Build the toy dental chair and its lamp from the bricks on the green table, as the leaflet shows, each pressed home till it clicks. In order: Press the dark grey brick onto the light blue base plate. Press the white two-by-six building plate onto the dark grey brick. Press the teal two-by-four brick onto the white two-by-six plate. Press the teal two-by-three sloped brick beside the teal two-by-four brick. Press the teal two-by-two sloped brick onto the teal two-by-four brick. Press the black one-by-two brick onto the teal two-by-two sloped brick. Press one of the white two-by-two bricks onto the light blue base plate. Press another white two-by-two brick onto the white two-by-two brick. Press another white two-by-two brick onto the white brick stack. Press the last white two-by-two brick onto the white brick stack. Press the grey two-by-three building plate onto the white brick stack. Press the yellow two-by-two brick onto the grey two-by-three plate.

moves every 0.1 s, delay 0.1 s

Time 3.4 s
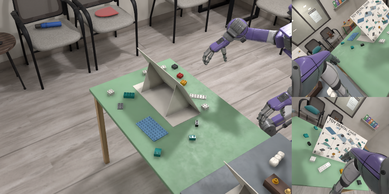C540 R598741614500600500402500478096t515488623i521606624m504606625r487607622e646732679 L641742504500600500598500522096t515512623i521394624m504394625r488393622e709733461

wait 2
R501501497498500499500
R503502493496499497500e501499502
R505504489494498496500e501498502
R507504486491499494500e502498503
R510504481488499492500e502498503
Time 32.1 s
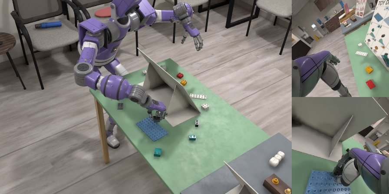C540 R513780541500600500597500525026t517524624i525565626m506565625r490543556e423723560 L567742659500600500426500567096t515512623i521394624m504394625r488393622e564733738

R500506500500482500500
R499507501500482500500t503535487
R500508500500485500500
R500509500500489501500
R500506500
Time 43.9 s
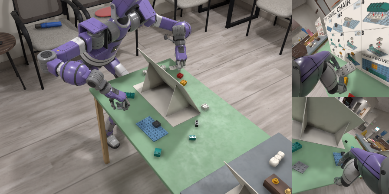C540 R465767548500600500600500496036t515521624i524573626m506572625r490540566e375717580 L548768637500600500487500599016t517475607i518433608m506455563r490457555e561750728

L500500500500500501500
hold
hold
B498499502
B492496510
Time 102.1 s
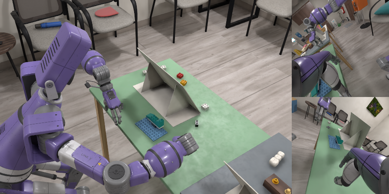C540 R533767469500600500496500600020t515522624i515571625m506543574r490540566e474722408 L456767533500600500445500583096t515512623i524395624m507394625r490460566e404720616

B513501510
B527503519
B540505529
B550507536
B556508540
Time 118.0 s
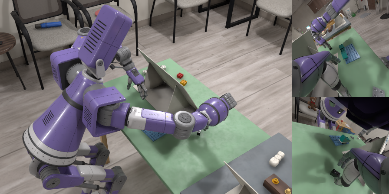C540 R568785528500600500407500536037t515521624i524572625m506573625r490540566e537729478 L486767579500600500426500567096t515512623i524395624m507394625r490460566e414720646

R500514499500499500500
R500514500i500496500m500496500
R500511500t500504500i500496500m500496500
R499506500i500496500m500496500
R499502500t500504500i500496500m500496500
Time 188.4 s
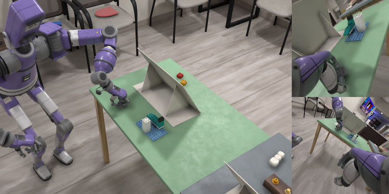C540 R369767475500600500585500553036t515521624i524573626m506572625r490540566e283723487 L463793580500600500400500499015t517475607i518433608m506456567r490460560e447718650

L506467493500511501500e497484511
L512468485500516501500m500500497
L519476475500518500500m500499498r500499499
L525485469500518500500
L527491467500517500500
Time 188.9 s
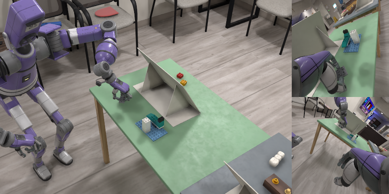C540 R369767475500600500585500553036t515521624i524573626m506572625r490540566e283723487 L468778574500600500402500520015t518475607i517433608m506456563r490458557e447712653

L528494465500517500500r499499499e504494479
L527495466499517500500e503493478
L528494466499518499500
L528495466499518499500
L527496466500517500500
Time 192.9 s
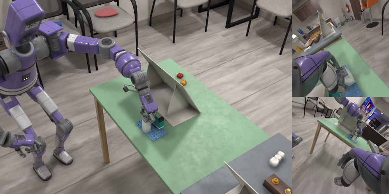C540 R369767475500600500585500553036t515521624i524573626m506572625r490540566e283722487 L501775533496600496442501582019t518477607i517431608m506455563r489457556e447719615

L500491500i500498500m500501503r500501503
L500493501m500501507r500501505
Lt500499500m500502507r500501505
Lm500500506r501501505
Lm500500505r501501505
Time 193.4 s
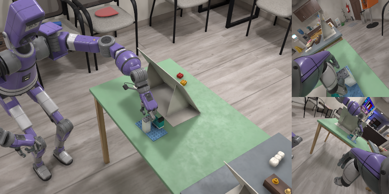C540 R369767475500600500585500553036t515521624i524573626m506572625r490540566e283723487 L501772533496600496442501582022t517479607i517428608m506457569r489458560e448716616

L500500499t500497500i500503500r500501505
L499499497502500498500t500495500i500505500r500501503
L498497496504500496500i500505500
L499497497503500496500i501505500
L500498499t500498500i501505500
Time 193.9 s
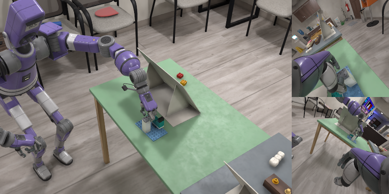C540 R369767475500600500585500553036t515521624i524573626m506572625r490540566e283723487 L501771532499600499442500582015t517474607i517432608m506457574r490460566e447715614

Li501506500
Lt500497500i500506500
L500501500t500497500i500506500
Lt500496499i500506499
L500502500t501496499i501506499
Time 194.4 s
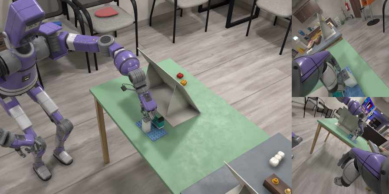C540 R369767475500600500585500553036t515521624i524573626m506572625r490540566e283723487 L501771532500600500442500582007t517471607i518440608m506457574r490460566e447715614

L500503500t501496500i501505500
L500504500t500497500i501505500
L500504500t499496500
L500505500t500496500
L500507500t500496500
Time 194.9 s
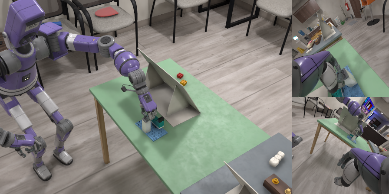C540 R369767475500600500585500553036t515521624i524573626m506572625r490540566e283723487 L501772532500600500442501582000t518465607i520448608m506457574r490460566e447716614

L499509501t500496500
L499511501t500496500
L499512502t500496500
L499514502t500501500
Lt501498499i500502500m500500499r500500498
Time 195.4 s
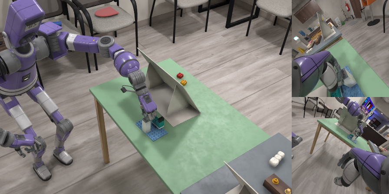C540 R369767475500600500585500553036t515521624i524573626m506572625r490540566e283723487 L501773531501600499442502581000t517460606i520449607m506457574r490460566e447717615

Lt501497499i500503500m500500497r500500497
L500508501t501497499r500500497
L500502501m500500497r500500497
L500496501m500500497r500500497
L500490501m500500497r500500497
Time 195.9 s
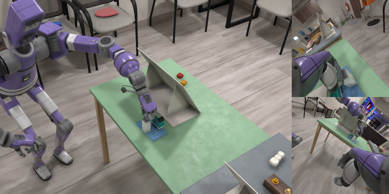C540 R369767475500600500585500553036t515521624i524573626m506572625r490540566e283723487 L501773531500600499442501582000t517460605i520449606m506457571r490460563e447717614

L500484500m500500497r500500497
L500484499t501496498i501503498m500500497r500499498
L500491500m500500497r500499498
L500497500m500499498r500499499
Li500503499m500499498r500499499
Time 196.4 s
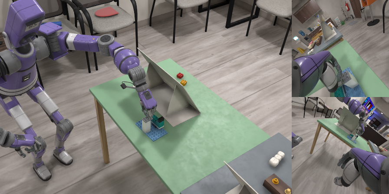C540 R369767475500600500585500553036t515521624i524573626m506572625r490540566e283723487 L501767532500600500442500582000t518460606i520450607m506457566r490459559e447714615

Lt500498500i499501500m500499500r500499500
Li500501500m500500501
Lt500502503i499495506m500502505r500500501
Lt500515513i498479516m499502521r500501502
Lt498534518i500462518m498480548r500501504
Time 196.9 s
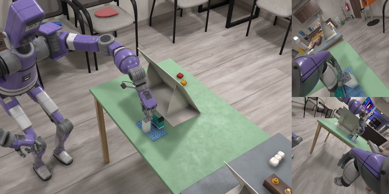C540 R369767475500600500585500553036t515521624i524573626m506572625r490540566e283723487 L501767532500600500442500582000t517461607i519448609m506456566r490458558e447714615

Lt498542513i505454509m498445553r500501505
Lt500535503i503469500m499445535r500501506
Lt500518499i504487498m502463510
Lt499509498i502495498m502482500
Li502497499m502490500
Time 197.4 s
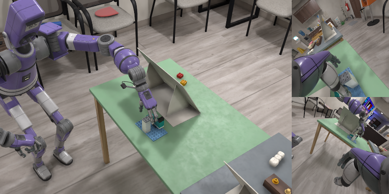C540 R369767475500600500585500553036t515521624i524573626m506572625r490540566e283723487 L501767532500600500442500582093t516509624i522397625m505404626r490460566e447714615

hold
hold
hold
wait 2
L496495504t500489502i500510502m500505500
L490489509t500483502i500516502m500511500
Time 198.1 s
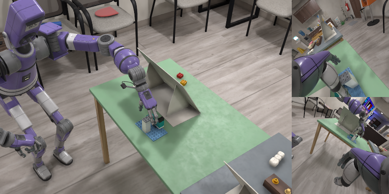C540 R369767475500600500585500553036t515521624i524573626m506572625r490540566e283723487 L500767532500600500442500582096t515512623i523395624m507394626r490460566e447714615

L484481516t500484501i500515501m500511500e503483528
L480476520t500489500i500510500m500511500
L479476519t500490500i500510500m500511500
L482480516t500493500i500503500m500512500
L487485512t500495500i500503500m500505500
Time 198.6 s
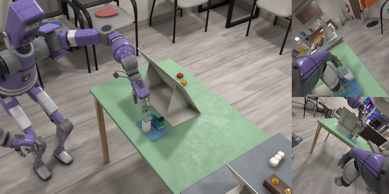C540 R369767475500600500585500553036t515521624i524573626m506572625r490540566e283723487 L491756540501600499442501581061t515490625i523416626m507412626r490460566e449706629

L491489508i500503500m500505500
L495495504t500498500i500502500m500501500r500500499
Lt500500499m500502500r499500500
Lt500498500i500501500m500502500r499500500
Lt500494499i500503499m500504499r500500498
Lt500501500i500501499m500501499r501500500
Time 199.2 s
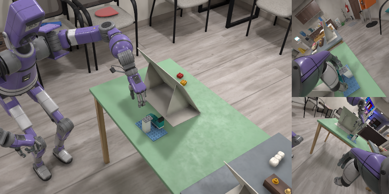C540 R369767475500600500585500553036t515521624i524573626m506572625r490540566e283723487 L488752543500600500442500582053t515486624i523418626m507419626r489460566e448704634

Lt500502500 B499503499
Lm500499500 B497507497
B495511494
B493515491
B492519489
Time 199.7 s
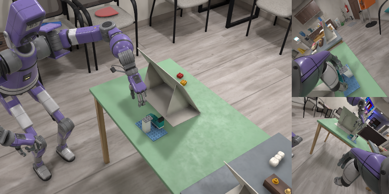C540 R369767477500600500586500552036t515521624i524573626m506572625r490540566e282723490 L488752545500600500443500582052t515486624i523420625m507420625r490460566e450704636

B490523487
B489526486
B488529485
B487532483
B485535481
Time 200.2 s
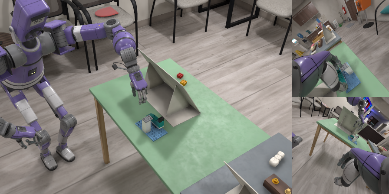C540 R367767488500600500588500547036t515521624i524573626m506572625r490540566e281723506 L489752550500600500447500585052t515486624i523420625m507420625r490460566e455704642

B485536480
B485537480
B485537480
L500500500 B484536480
B484537480
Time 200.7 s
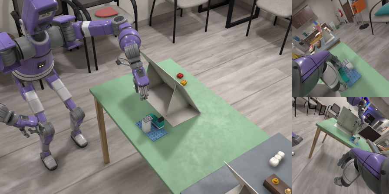C540 R365767505500600500591500541036t515521624i524573626m506572625r490540566e281723529 L492752557500600500454500589052t515486624i523420625m507420625r490460566e465704652

B485535481
B486533482
B487531483
B488528484
B489526486
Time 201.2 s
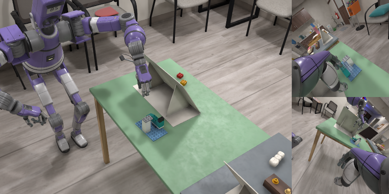C540 R364767522500600500594500534036t515521624i524573626m506572625r490540566e283723552 L495752565500600500460500592052t515486624i523420625m507420625r490460566e475704661

B491523488
B492519490
B494514492
B496509494
B498505497
